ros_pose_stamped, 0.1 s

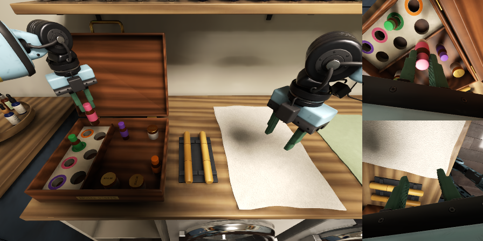R 421 -259 197, 0 0 -100, -90 -43 0, 50. L 565 315 193, 1 -1 -100, 66 -75 1, 21. Base. Head 0 42. Camera 150 0 500, 74 0 -67, 0 -100 0
right_pose: {position: {x: 0.4212, y: -0.2586, z: 0.1970}, orientation: {x: 0.844, y: -0.536, z: -0.001, w: 0.000}}
right_gripper: {position: 0.0502}
left_pose: {position: {x: 0.5647, y: 0.3147, z: 0.1933}, orientation: {x: 0.935, y: 0.353, z: 0.002, w: 0.004}}
left_gripper: {position: 0.0215}
base: {forward: 0.0000, left: 0.0000, turn_left: 0.000}
head: {pan: -0.001, tilt: 0.733}

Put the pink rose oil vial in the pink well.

right_pose: {position: {x: 0.4214, y: -0.2586, z: 0.1971}, orientation: {x: 0.844, y: -0.536, z: 0.000, w: 0.000}}
left_pose: {position: {x: 0.5198, y: 0.3468, z: 0.1933}, orientation: {x: 0.935, y: 0.353, z: -0.002, w: 0.004}}
left_gripper: {position: 0.0002}
base: {forward: -0.0001, left: 0.0000, turn_left: 0.000}
head: {pan: 0.000, tilt: 0.732}
